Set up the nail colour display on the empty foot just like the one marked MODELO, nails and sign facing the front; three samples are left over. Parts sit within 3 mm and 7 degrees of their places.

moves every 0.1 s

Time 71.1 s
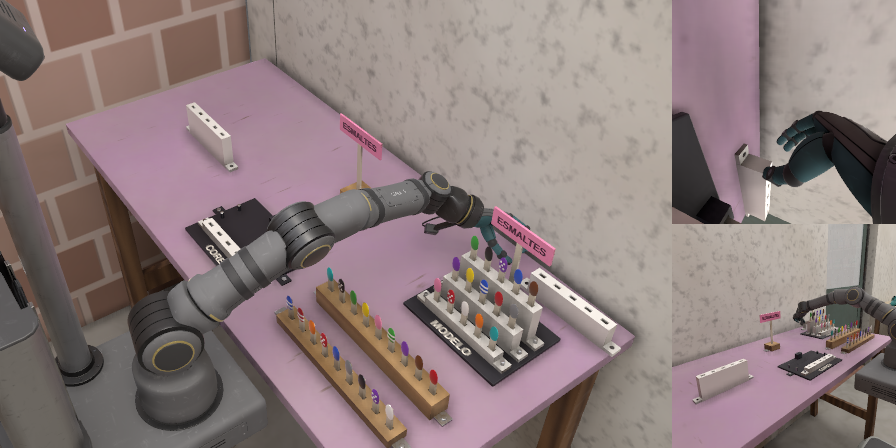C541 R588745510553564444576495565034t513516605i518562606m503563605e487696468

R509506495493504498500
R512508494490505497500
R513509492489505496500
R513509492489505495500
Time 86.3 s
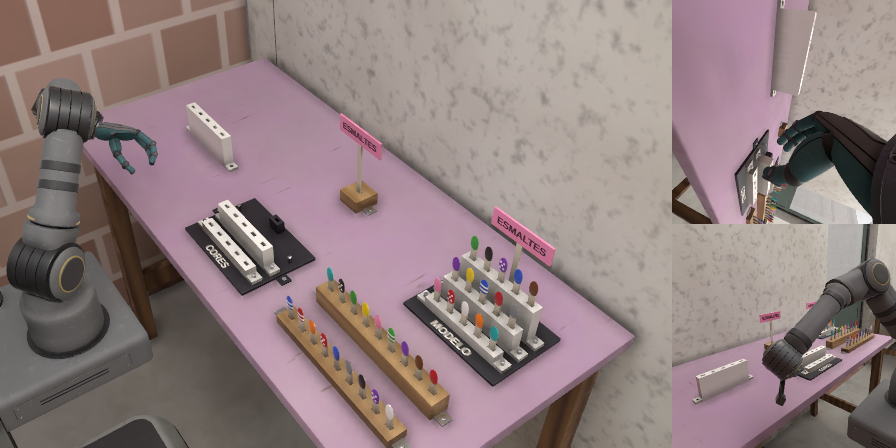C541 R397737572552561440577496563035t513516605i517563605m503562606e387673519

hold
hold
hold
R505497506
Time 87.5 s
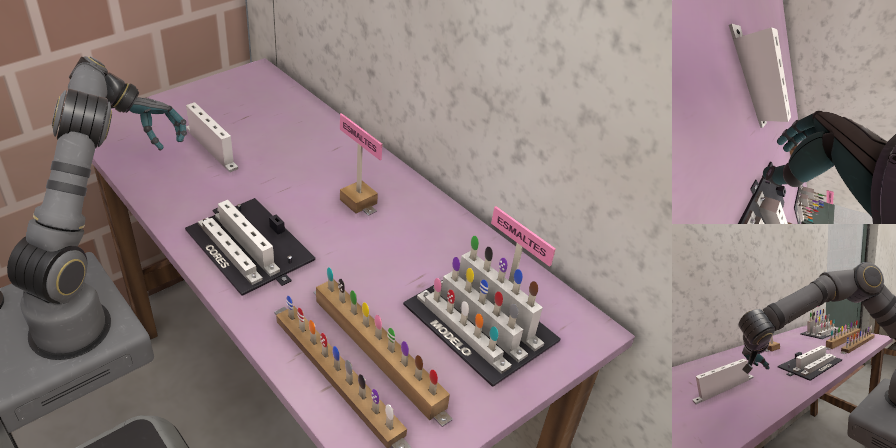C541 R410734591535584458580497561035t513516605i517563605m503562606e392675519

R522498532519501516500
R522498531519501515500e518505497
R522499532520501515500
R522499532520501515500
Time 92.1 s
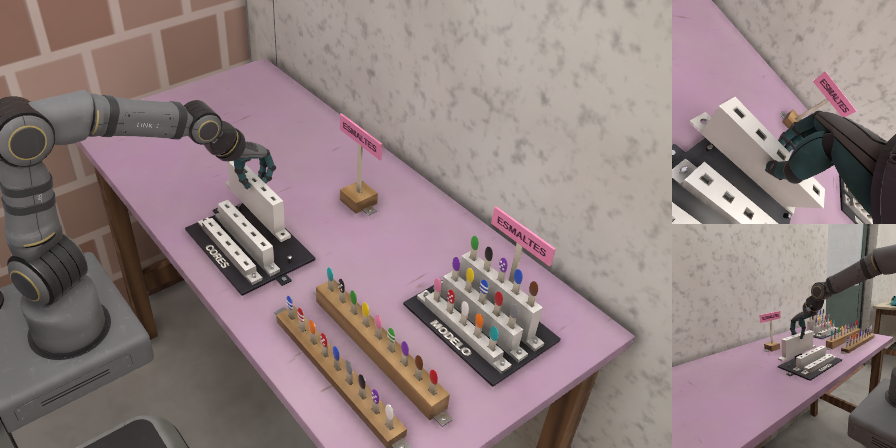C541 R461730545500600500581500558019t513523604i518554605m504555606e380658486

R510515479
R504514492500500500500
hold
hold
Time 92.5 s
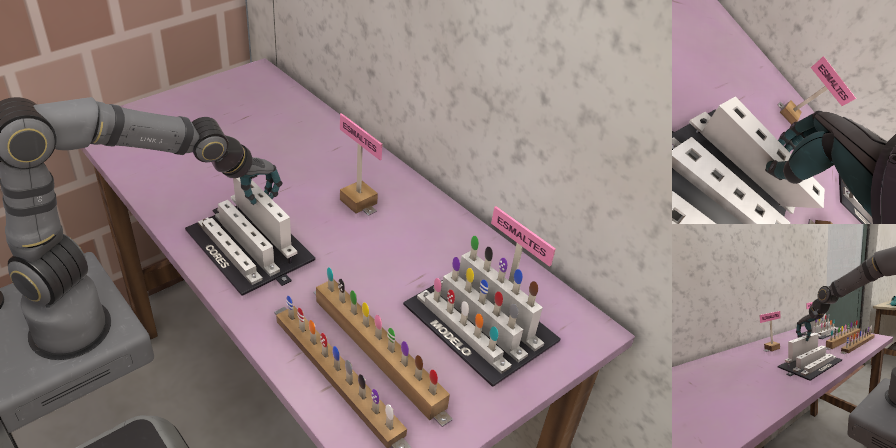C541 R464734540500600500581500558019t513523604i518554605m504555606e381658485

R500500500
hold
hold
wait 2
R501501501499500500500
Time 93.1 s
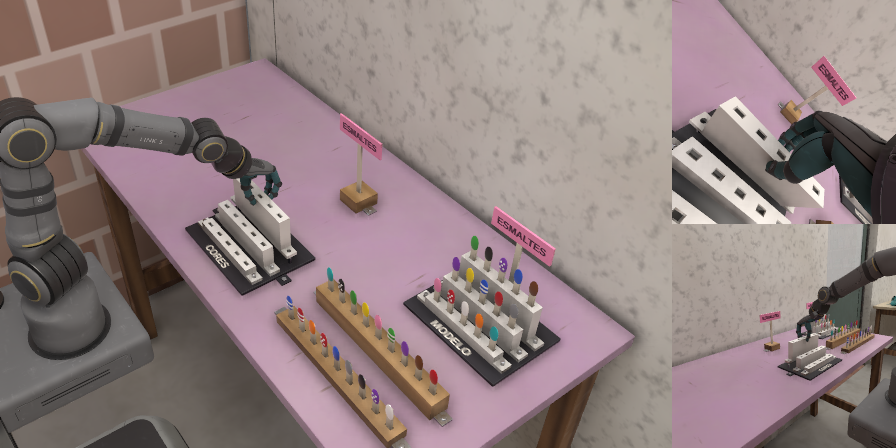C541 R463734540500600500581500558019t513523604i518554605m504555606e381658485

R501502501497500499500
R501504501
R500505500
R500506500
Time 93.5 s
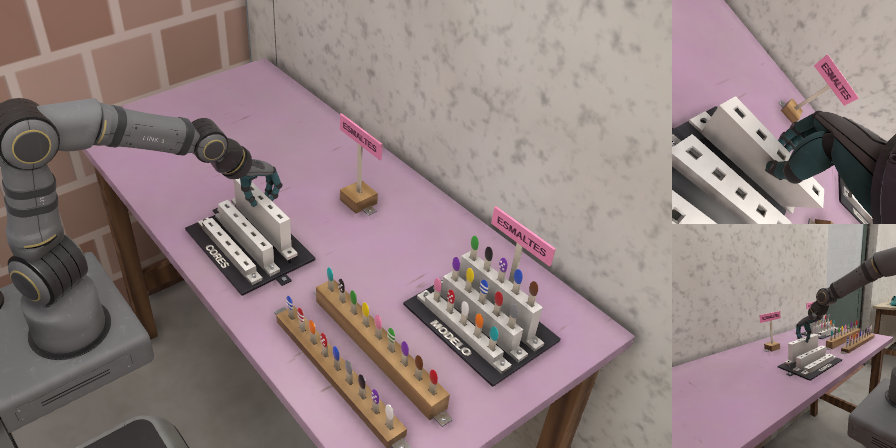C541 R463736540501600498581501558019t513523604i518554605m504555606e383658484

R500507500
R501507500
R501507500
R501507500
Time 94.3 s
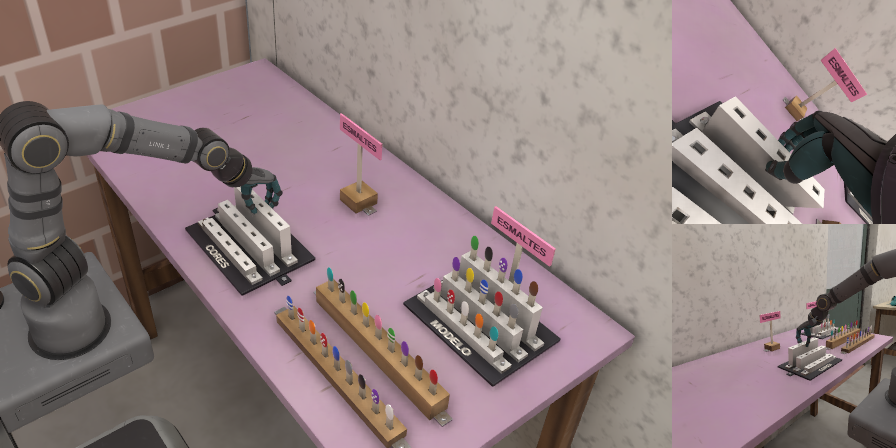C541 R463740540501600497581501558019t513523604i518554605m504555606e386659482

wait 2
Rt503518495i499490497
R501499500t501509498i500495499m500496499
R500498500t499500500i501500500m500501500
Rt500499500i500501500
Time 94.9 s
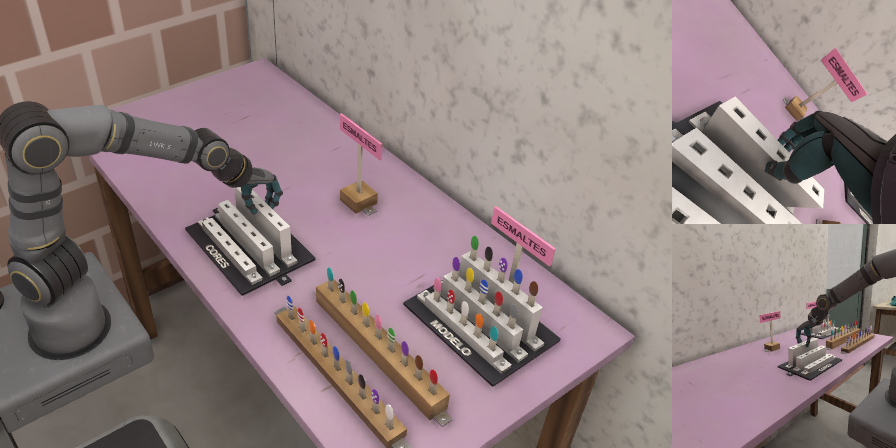C541 R463740540501600498581501558022t513522605i519555605m504556606e387659482

Rt500499500i500502500m500502500
Rt500498500i500502500m500502500
Rt500497500i500503500m500503500
Rt500494500i500506500m500506499
R501499500t500496500i499504500
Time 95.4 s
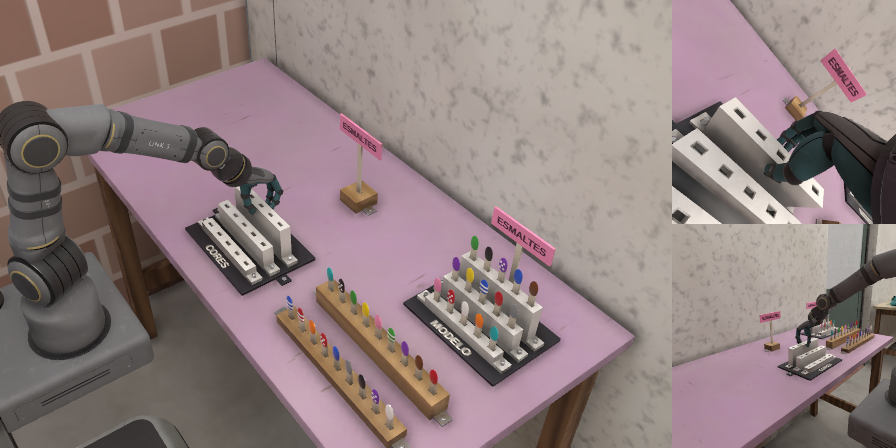C541 R463740540501600498581501558029t513518605i518559605m504560606e386659482

R501496500i499503500
R501490499
R501482499
R501475499
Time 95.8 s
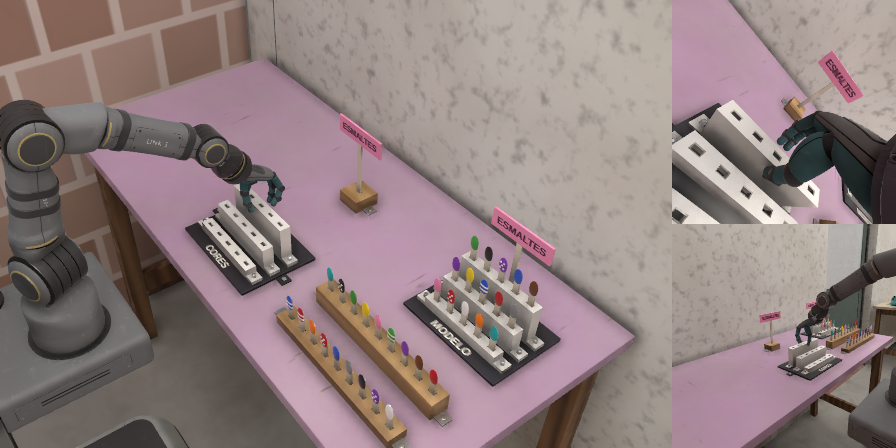C541 R463738540501600498581501558034t513516605i517562605m504563605e384658483

R500475500
R500479501m500499500
R500488501
R501494500
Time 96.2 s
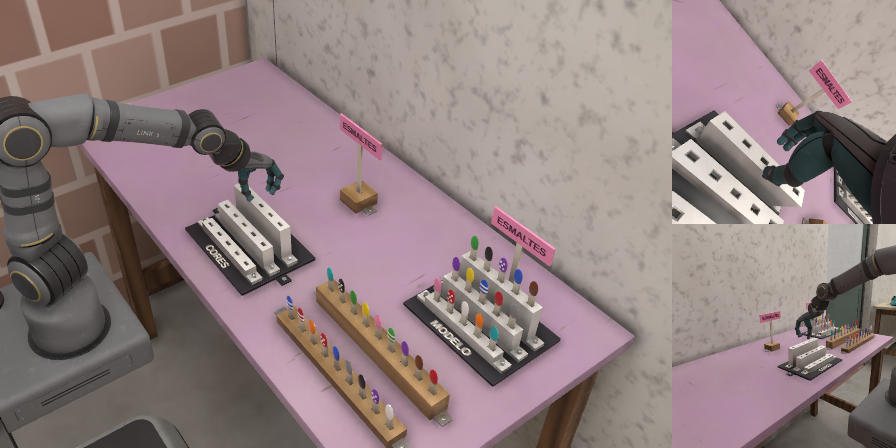C541 R463730540501600498581500558034t513516605i517562605m504563605e379658486

hold
hold
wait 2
Rt500497500i500504501m500497498
Rt500489501i499513501m500486489
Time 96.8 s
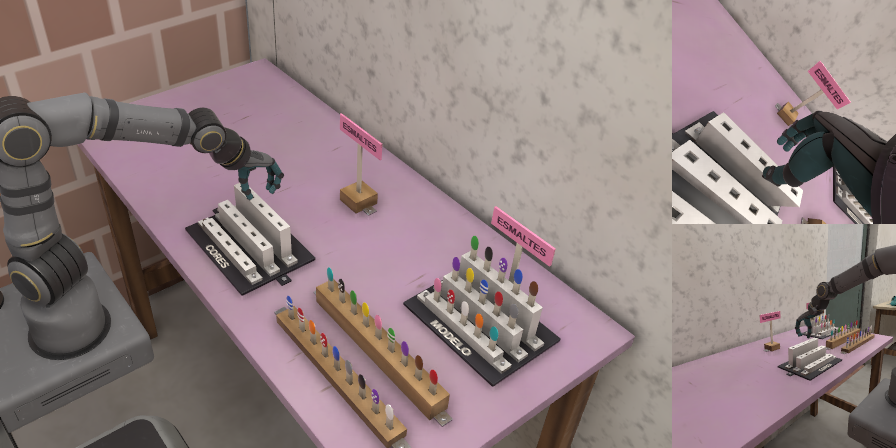C541 R463730540501600498581501558034t513516605i517563606m504562605e379658486

Rt500480500i497520500m501475473
Rt500477498i496520498m501479465
Ri496515497m501489470
Rm501498486
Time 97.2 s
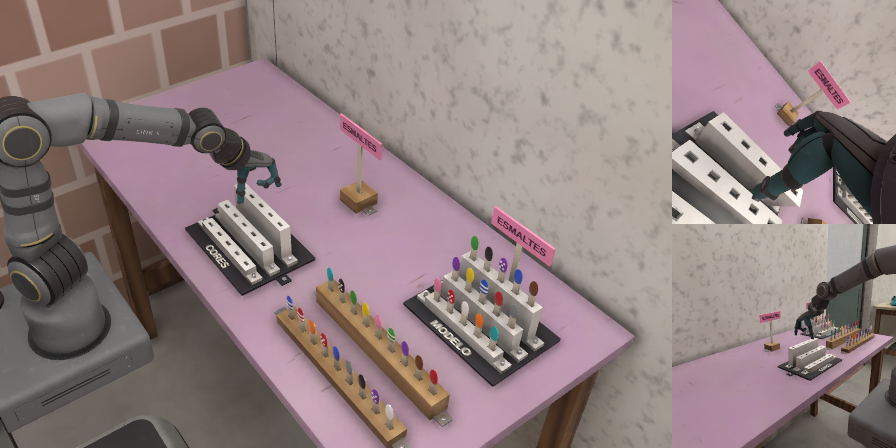C541 R463730540501600497581501558056t513493604i514586605m505537570e379658486

Rt500496499i499503499m500499495
Rm500500497
hold
B498493500
B494481500
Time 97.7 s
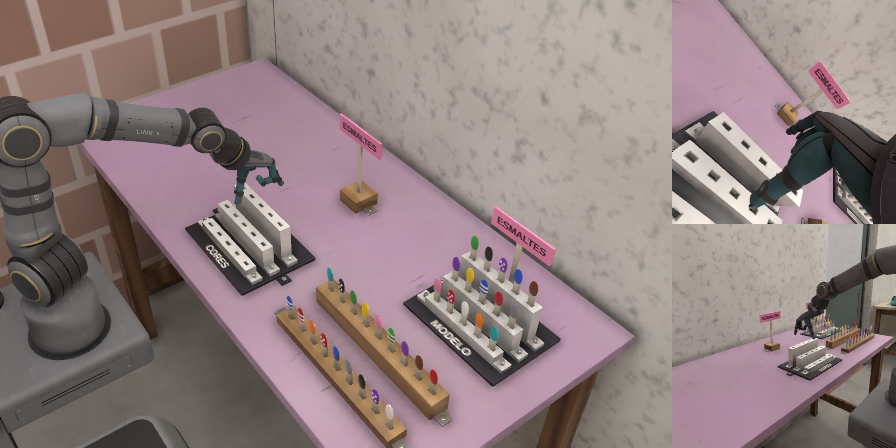C541 R463730540501600497581501558061t513489603i513589604m505537563e380658485

B490465500
B486453500
B483444500
B482439500
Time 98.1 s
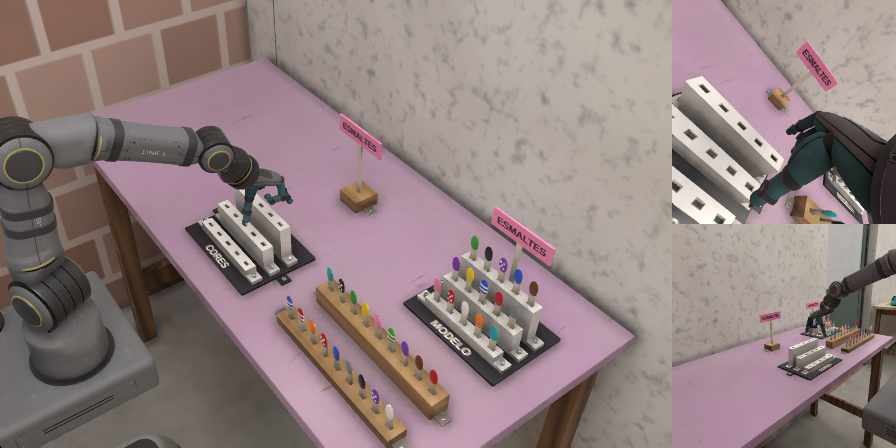C541 R469730523501600497581501558061t513489603i513589604m505537563e385658468

B482437500
B482439500
B484446500
B487456501
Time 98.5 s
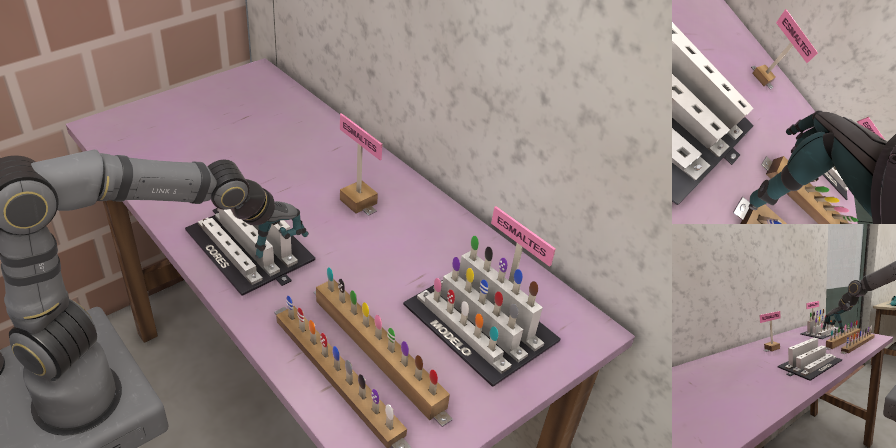C541 R478730499501600498581501558061t513489603i513589604m505537563e394658445

B491469501
R500500502 B495483500
hold
hold
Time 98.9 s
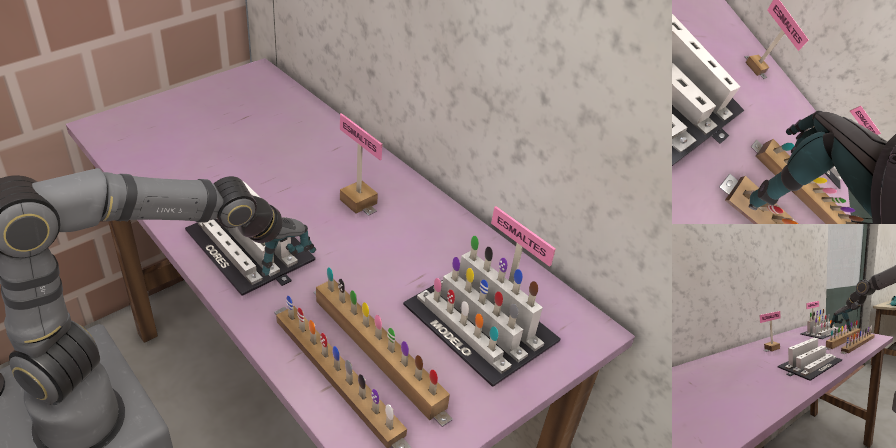C541 R481730490501600498581501558061t513489603i513589604m505537563e397658436

hold
hold
R504498493t500504501i500499500
R508497485t500512502i500494502
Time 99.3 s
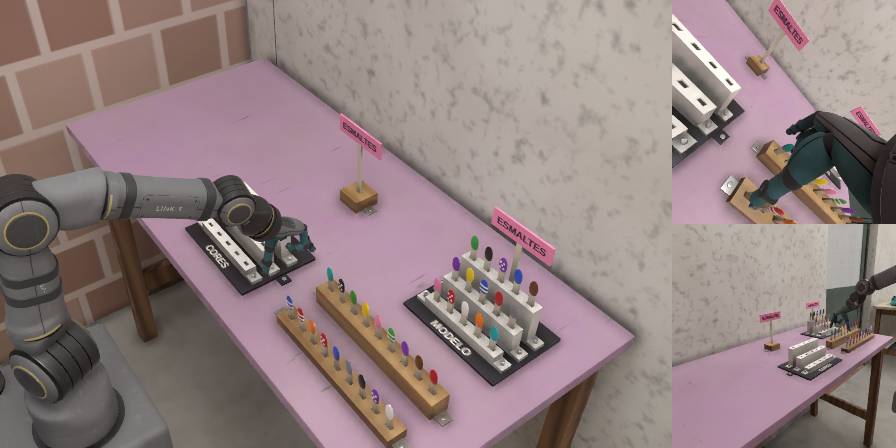C541 R481730491501600498581501558061t513490603i513589604m505537563e396658436

R518497471t500517501i500489501
R528500460i500485501
R539502454501500500500t500511500
R547504453t500511500i500490500
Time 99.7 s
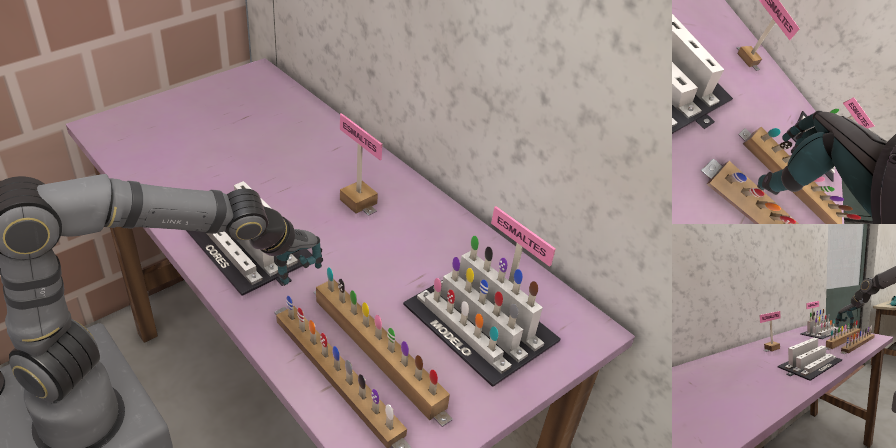C541 R488730480501600498581501559036t513507604i513574605m505537563e399658434

R554505457502500501500t500514500i500488500
R558506462t500513500i500488500
R561506470t500510500i500488500
R560506478501500500500t500499500i500498500
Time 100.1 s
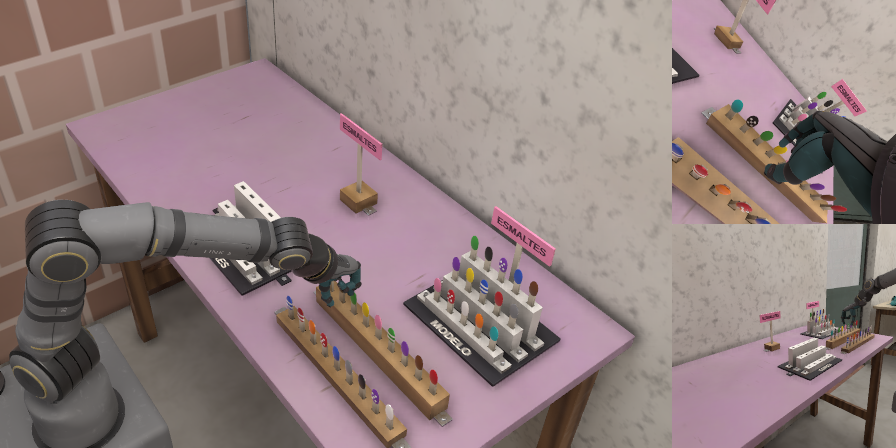C541 R506731467500600500581501559015t513521605i513561606m505536563e415661425

R550507486t501505498i501492498m500500499
R537507493t500503500i500495500m501500500
R521505498t500505499i500494499m500500499
Rt500509498i501491498m500500498
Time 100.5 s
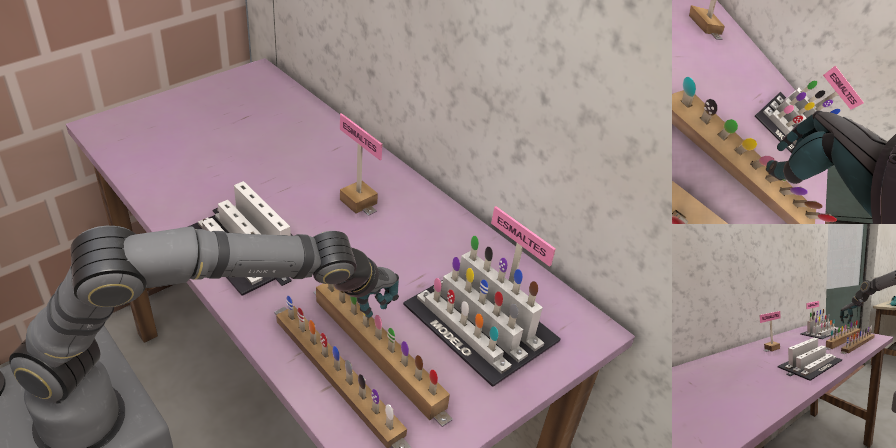C541 R519733463499600500581500559009t513524604i513554605m506536562e428668421

Rt500499500i500501500m499500500
Rt500503499i500496499
Rt500497501i499503501
Rt500502500i500498500
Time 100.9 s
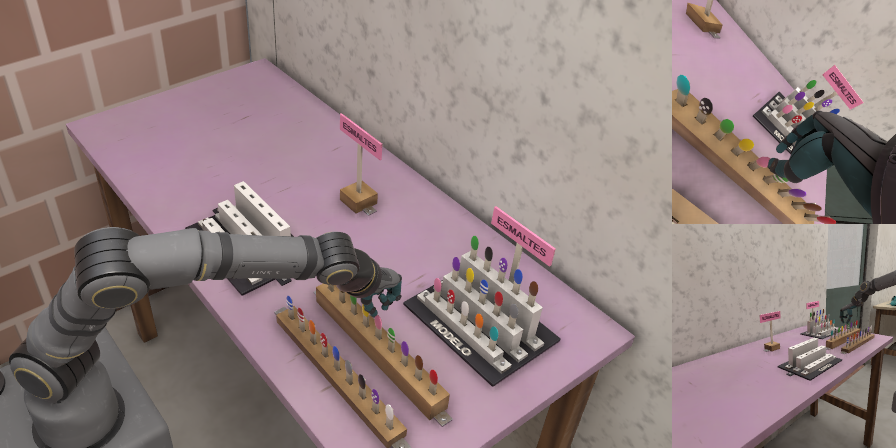C541 R520734463500600500581500559005t513527603i513551604m505536562e429668421

R500500500t501509498i501492498m501500498
Rt500501500i500499500m501500500
Rt499496501i499504501m500500501
Ri499507502
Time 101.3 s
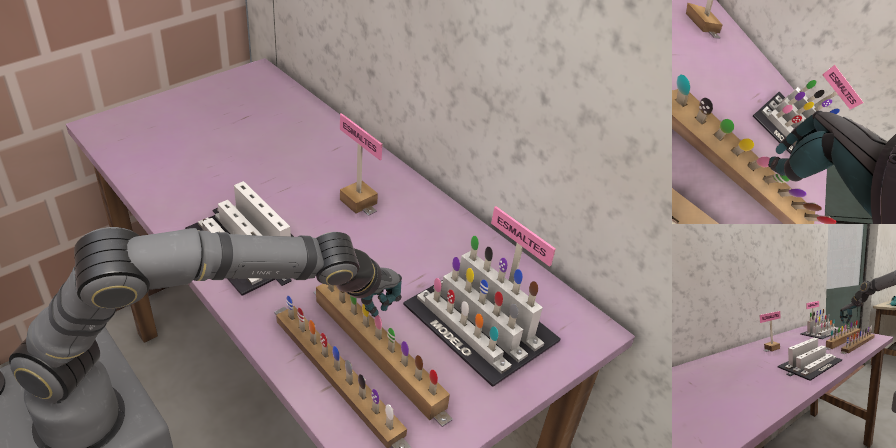C541 R520734463500600500581500559003t513528604i513551605m505536562e429668421

hold
hold
R500507500
R500515500t500503500i500497500
R500521500t500505500i500495500
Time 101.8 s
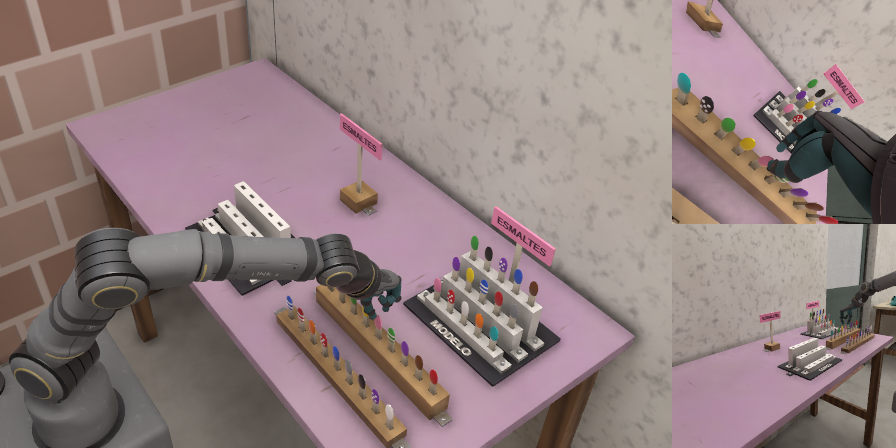C541 R520735463500600500581500559007t512526604i513553605m505536563e429668421

R500522500
R500515500t500504500i500495500
R500509500t500504500i500495500
Rt500504500i501495500
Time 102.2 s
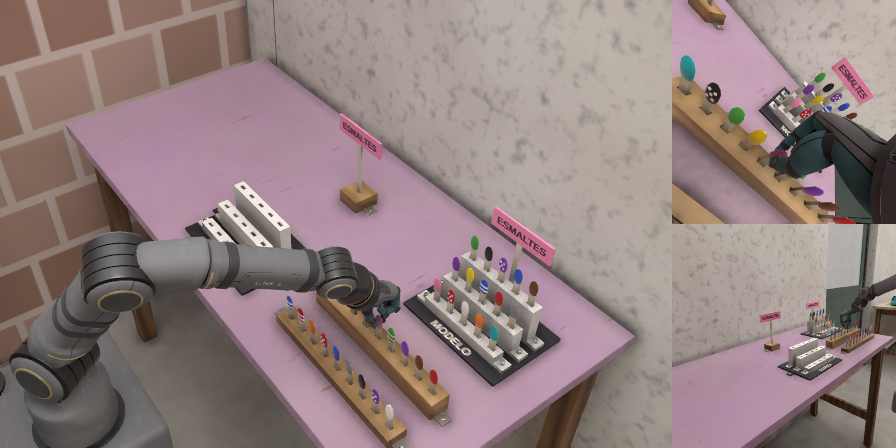C541 R520741463500600500581500559000t512531604i513547606m505536562e430669421

R500499500t501500500
R500492500t501504499i501494498m500500499
R498483501t501506498i501493497m500500497
R489473505
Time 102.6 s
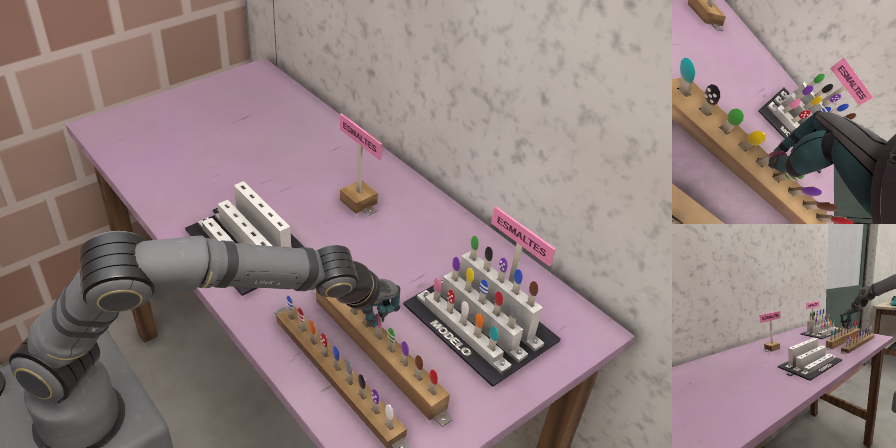C541 R520739463500600500581500559000t513530605i514545606m505536561e430669421

R476468511t500509497i501493498m500500497
R459470520m500500497
R447476528t501508498
R441484535500500500500
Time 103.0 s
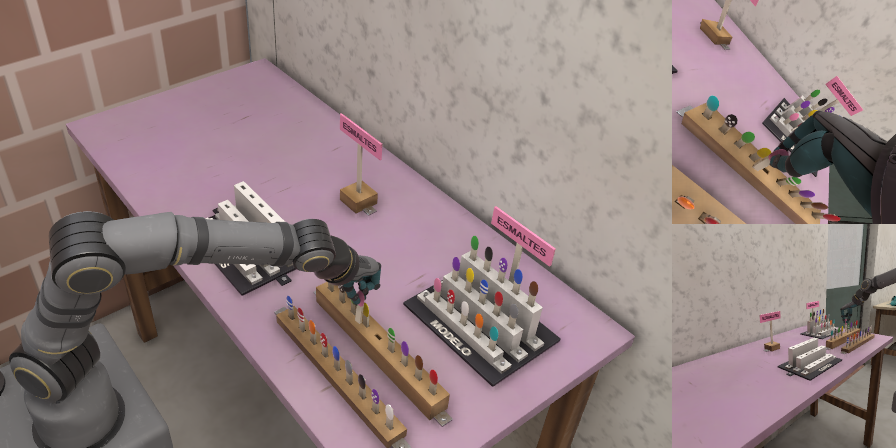C541 R509730469500600500581499559000t512532604i514545606m505537558e419663425

R439490539500501499500i502491497m500500497
R439495541
R440498543501501500500
R442500545501501500500e449499526
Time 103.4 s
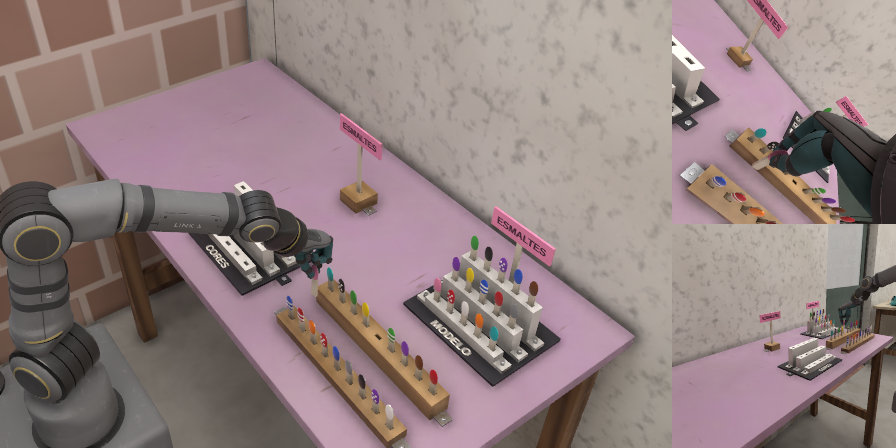C541 R489727482502600501582498558000t512532605i515545606m505537555e400658433

R443502547501501500500
R445504548501502499500
R446505549
R447506550501502499500
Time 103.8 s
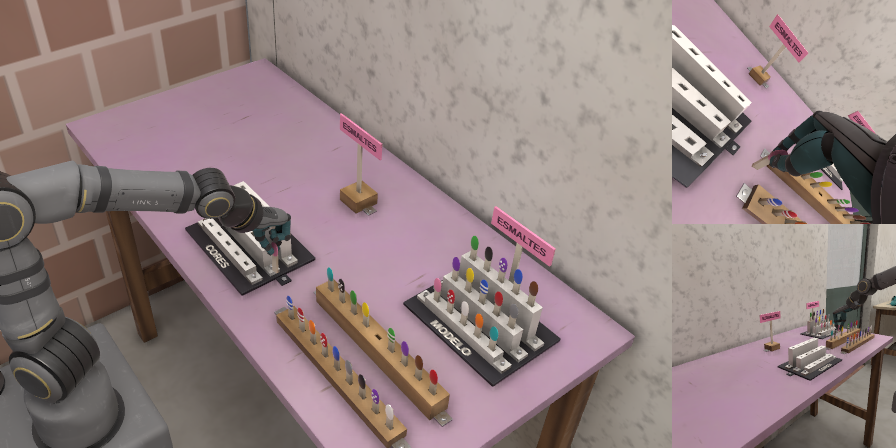C541 R471728497503600502583496556000t512532605i515545606m505537555e385660441

R448507551
R450508553501501499500e468514524
R452509555501501500500e470517527
R454511556501501500500
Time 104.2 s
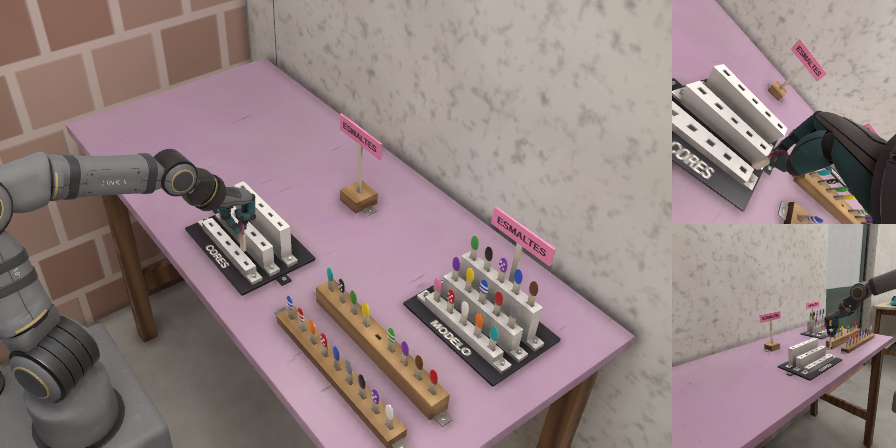C541 R455730515505600502583495555000t512532605i515545606m505537555e374664448

R456513557501501500500t503508497i500492497m500501499
R459515557
R463516556
R471516546501500500500
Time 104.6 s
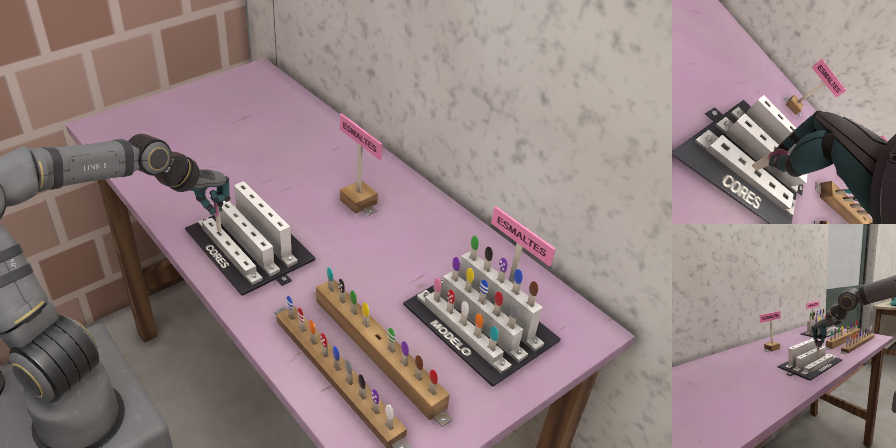C541 R441735533505600503584495554000t513532604i514545606m505538554e367672459

R481514534
R490509519
hold
hold
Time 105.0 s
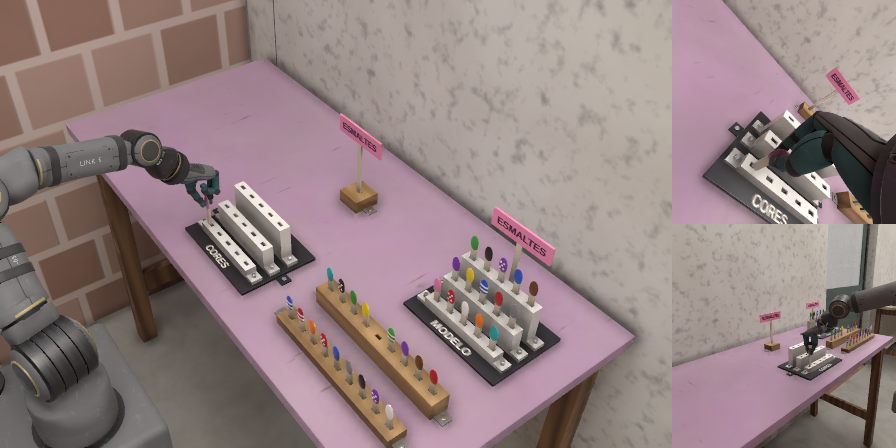C541 R435738542505600503584494554000t513532604i514545606m505538554e365676464

hold
R501500499
hold
R501500499501499499500
R501500499502497497500
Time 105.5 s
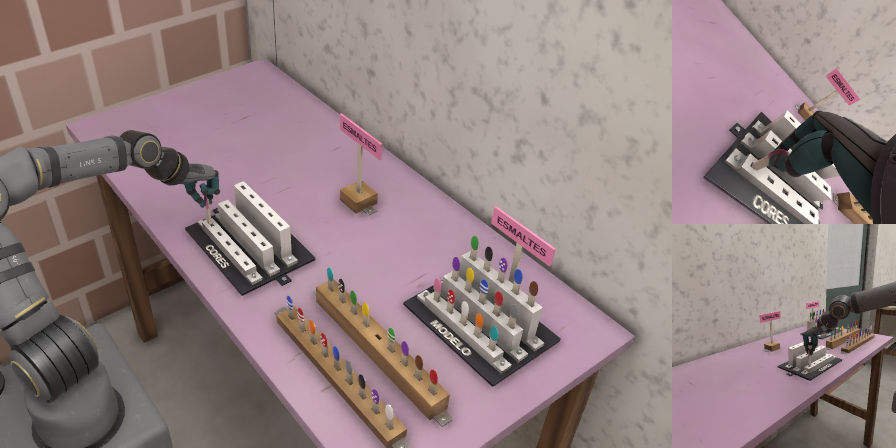C541 R435739542505600504584494554000t513532604i514545606m505538554e365676464

R501501499502496497500
R501503499t501507498
R501505499501499499500
R501507499
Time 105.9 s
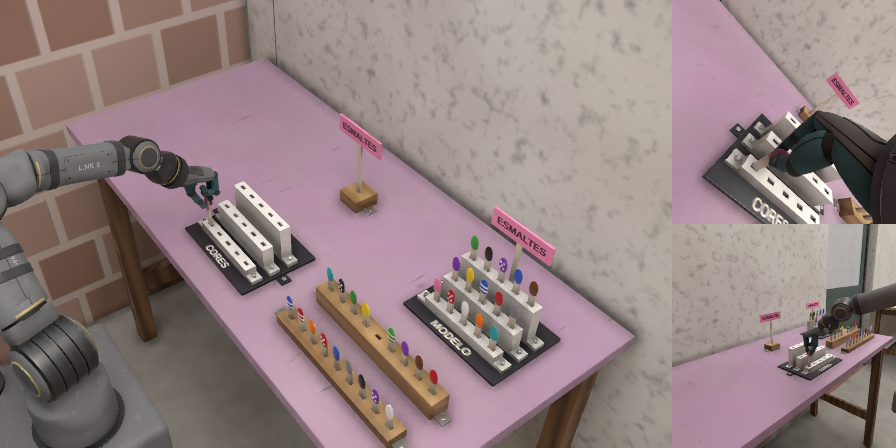C541 R435740542508600506582490557000t513531604i514545606m505538554e365676463

R501507499
R501508499
R501507500
R501508500
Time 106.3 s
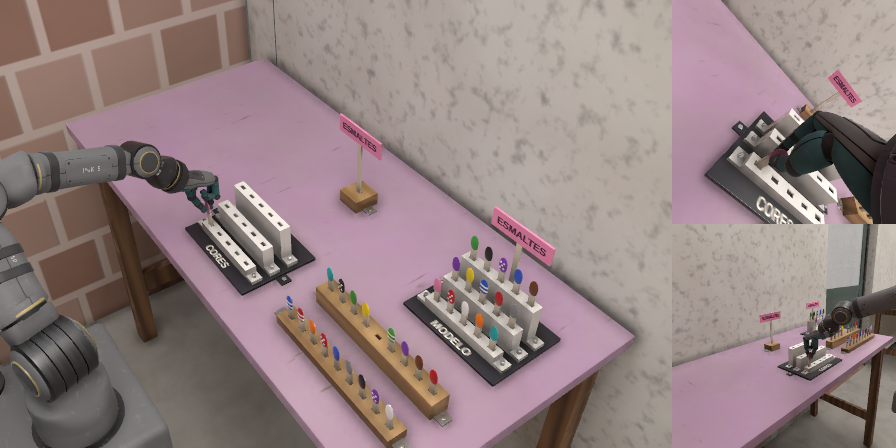C541 R435742542508599506582490556000t513531604i514545606m505538554e364676464

hold
R501503499
hold
hold
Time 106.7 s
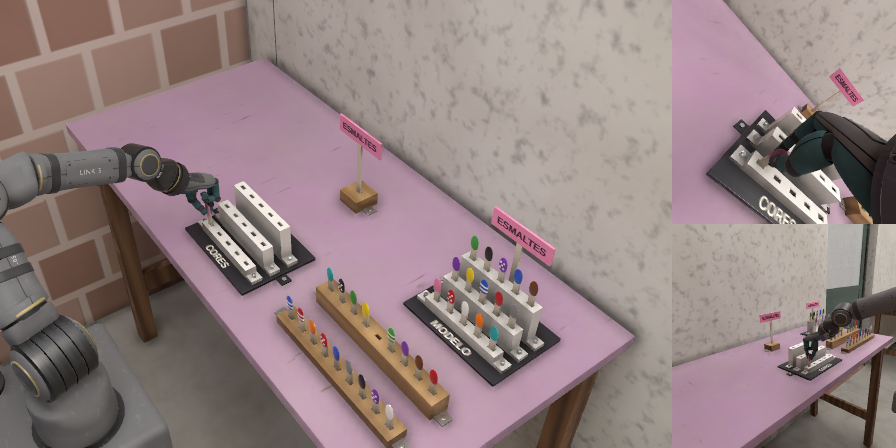C541 R435743542508600506582490556000t513531604i514545606m505538554e364677464

hold
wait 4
Rt500506498i501495498
R501498499t500502500i500498500
Rt500499500i500501500
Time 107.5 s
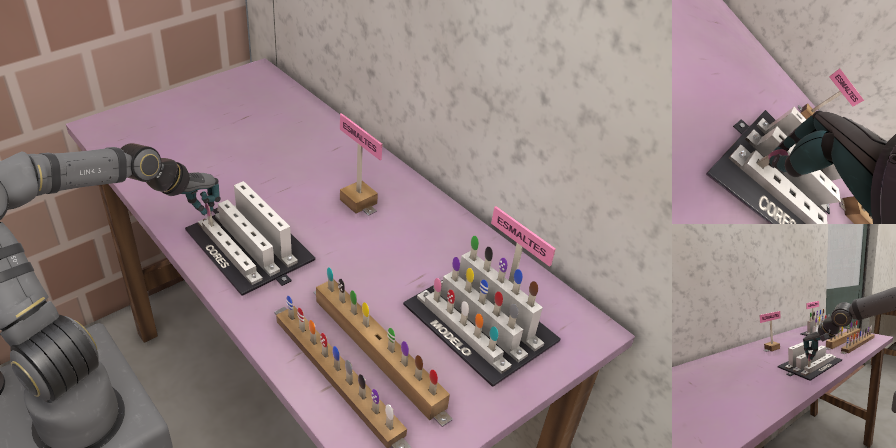C541 R435743542508599506582490556000t513531605i514546606m505538554e364677464

Rt501498500i500501500
Rt501498500i500502500
R501498500t501497500i500502500
R501491500t500494500i499508500m500500502
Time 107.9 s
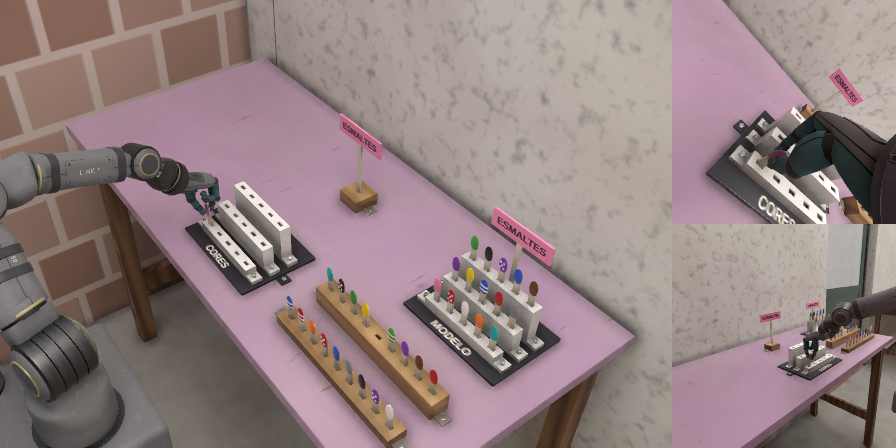C541 R435743542508600506582490556002t514528605i514548606m505538554e364677464

R502483499t499495500m500501503
R506476492t499498500i499505500m500499505
R512474482m500500504
R524480467
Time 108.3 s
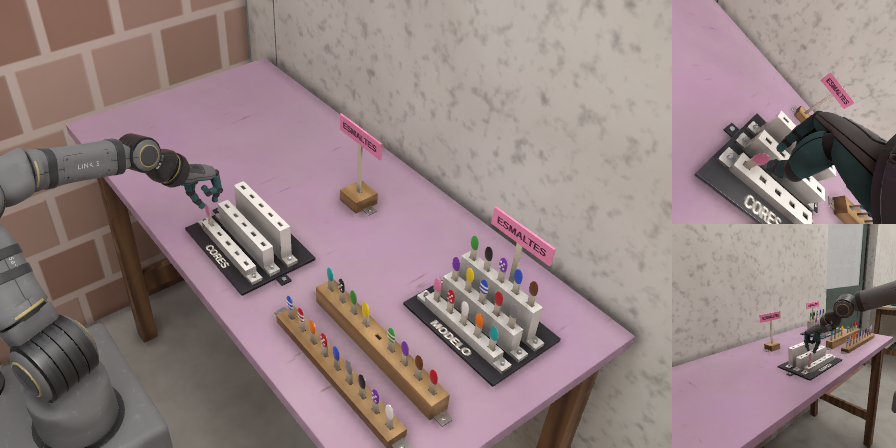C541 R437736539508599506582490556008t513525605i513554606m505537559e365674461

R533490454m500500502
R540499444499500501500m500500502
R543504440498500502500
R544506439
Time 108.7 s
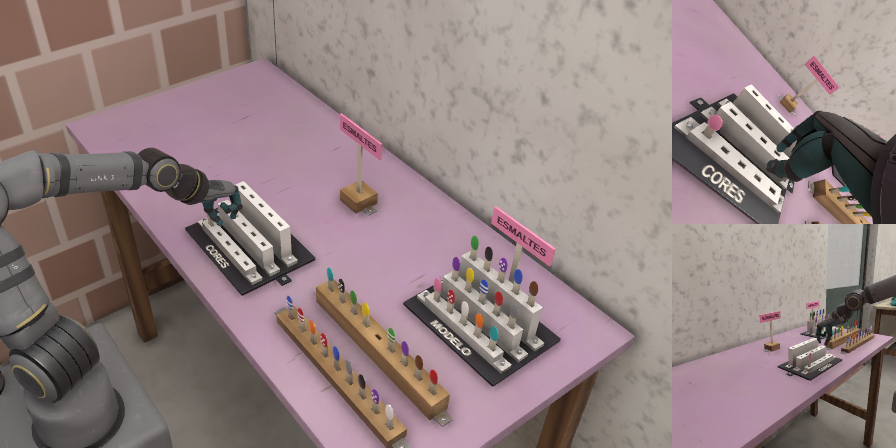C541 R449735522507600506582491557008t513525605i513554606m505537561e371666452

R544506440498500502500m500500501
R544506440498500502500
R544506440498499502500
R544506440498499503500m500499501
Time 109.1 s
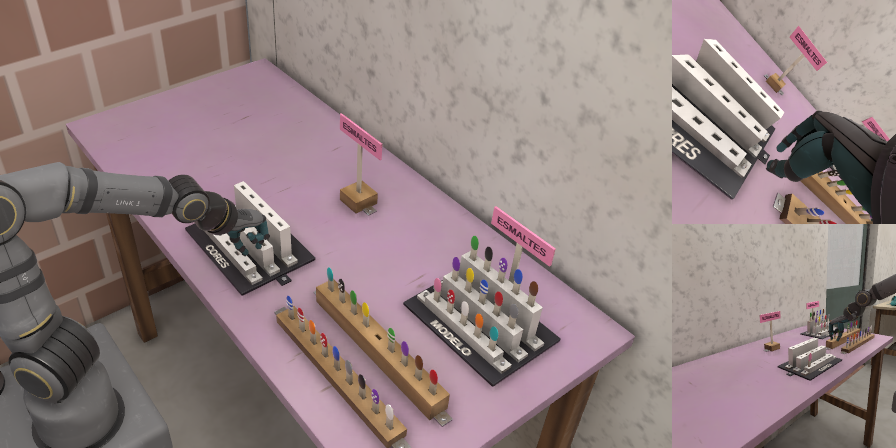C541 R463736503505600504582494557008t513525605i513554606m505537562e382660442

R544506440
R544505440498500502500
R544504440497500502500
R545502439497500502500
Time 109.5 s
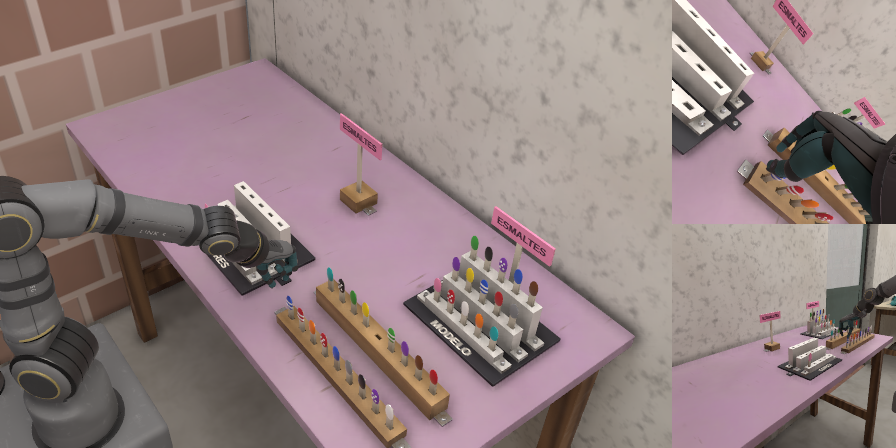C541 R477738483502600502581497558008t513525605i513554606m505536562e392658435

R545501440498500502500
R545500441
R542499444499500501500
R535500454
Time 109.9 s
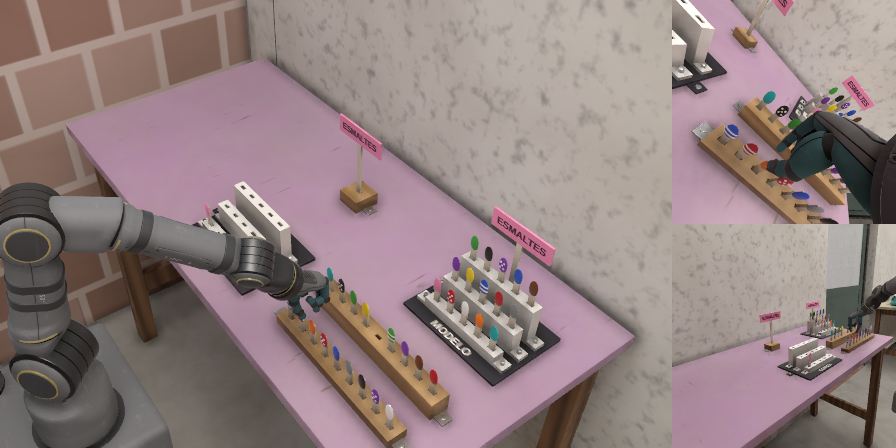C541 R491738464500600501581500558008t513525605i513554606m505536562e401658431

R526501465
R515501480
hold
hold
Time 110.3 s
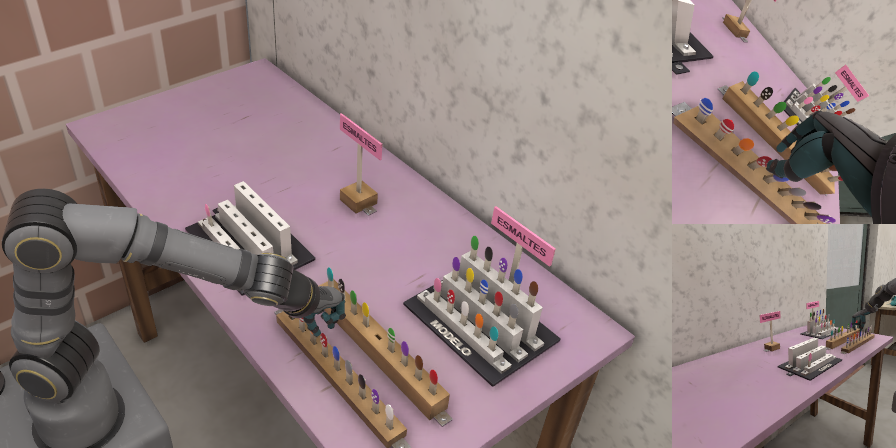C541 R496738457500600500581500558008t513525605i513554606m505536562e406659429

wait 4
R501500501
hold
hold
hold
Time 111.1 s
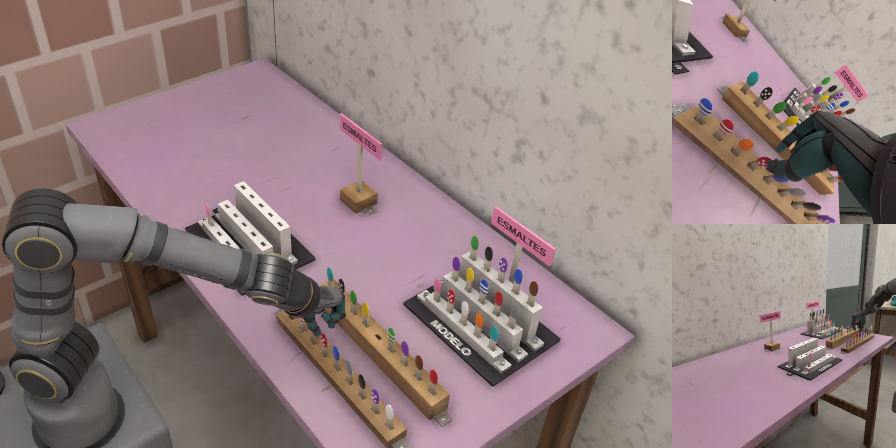C541 R496739458500600500581500558008t513525605i513554606m505536562e407659429

R500500500
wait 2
R500507500
R501515500500499500500t500504500i501495500
R501522500t500506500i501493500
R501523500500498500500i501492500
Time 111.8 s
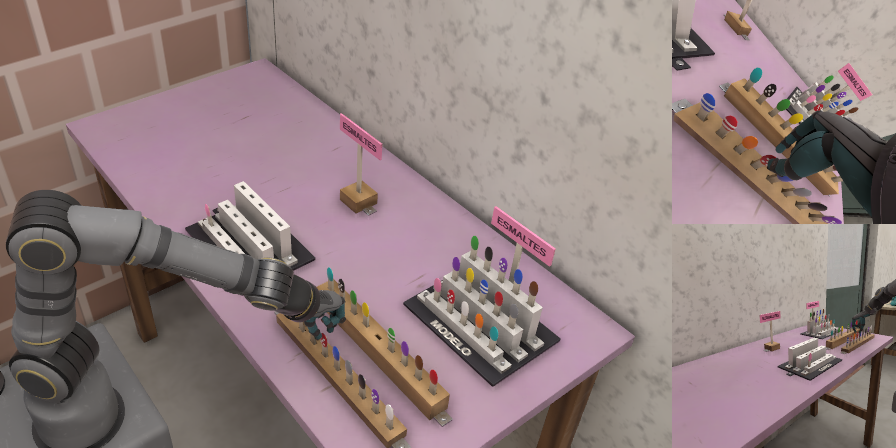C541 R496742458500600500581500559003t513528605i513550606m505536562e408659429

R500517500t500506500i501492499
Rt500505500
Rt500505500
R500499500t500504498i500495498
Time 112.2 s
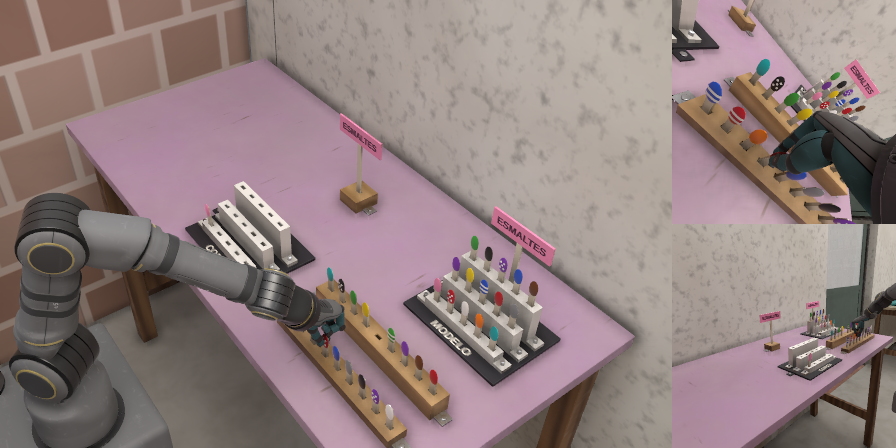C541 R496746458500600500580500560000t513531605i514545606m505536562e410660428

R501492500t501508497i502491497m500500498
R501484502i502491497m500500497
R500476513t501509497
R498473526i501491497m500500497
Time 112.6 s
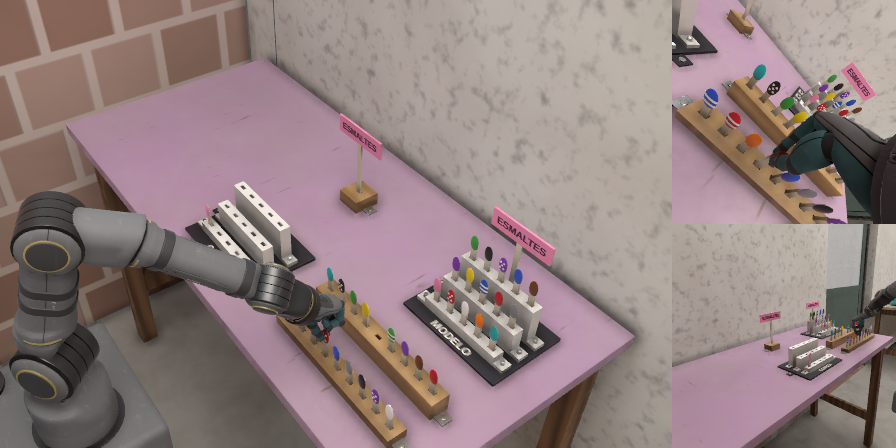C541 R496742458500600500580500560000t513532605i515544606m505536560e409659429

R494476544
R490480557500501500500
R484485565m500500497
R478487568501502499500
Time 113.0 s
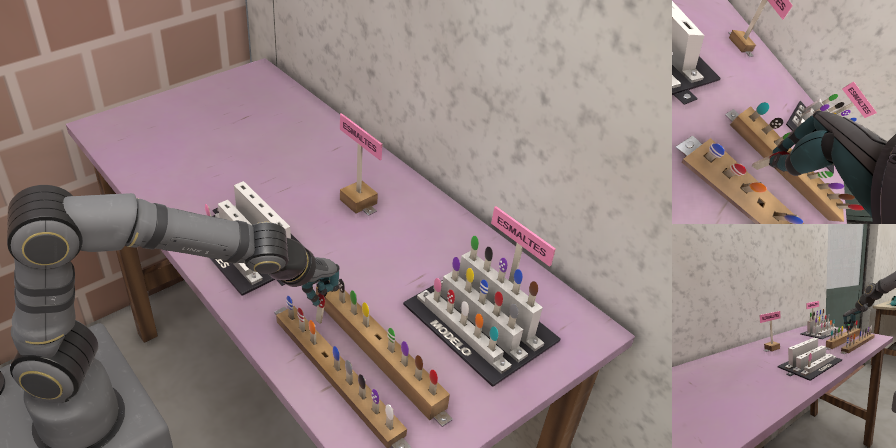C541 R494735474500600500581500559000t512532605i515544606m505536557e406659432

R473489567
R469490566502502498500
R465491564m500501499
R462492561502502498500
